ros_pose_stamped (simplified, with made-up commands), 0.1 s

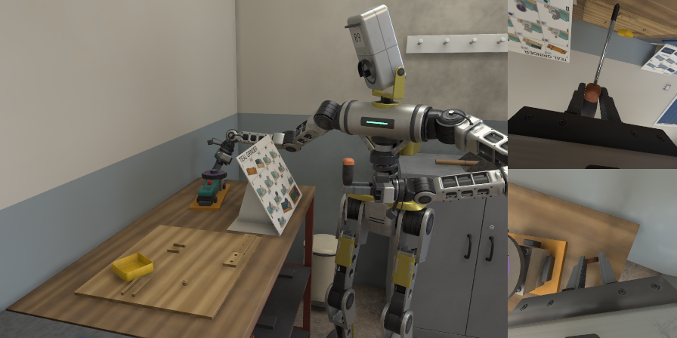R 125 -788 40, 41 -29 -87, -56 -83 1, 23. L 409 46 215, 50 -87 0, 87 50 0, 26. Base. Camera 1433 539 584, -74 -61 -27, -63 77 -1
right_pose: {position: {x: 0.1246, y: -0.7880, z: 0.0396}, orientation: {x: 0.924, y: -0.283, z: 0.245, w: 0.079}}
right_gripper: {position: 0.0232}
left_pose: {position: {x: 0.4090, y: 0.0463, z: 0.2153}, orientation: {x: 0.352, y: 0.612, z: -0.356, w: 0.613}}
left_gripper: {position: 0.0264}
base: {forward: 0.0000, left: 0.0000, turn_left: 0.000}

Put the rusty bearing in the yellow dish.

right_pose: {position: {x: 0.1246, y: -0.7881, z: 0.0866}, orientation: {x: 0.924, y: -0.282, z: 0.245, w: 0.079}}
right_gripper: {position: 0.0000}
left_pose: {position: {x: 0.4089, y: 0.0464, z: 0.2153}, orientation: {x: 0.352, y: 0.612, z: -0.357, w: 0.612}}
left_gripper: {position: 0.0007}
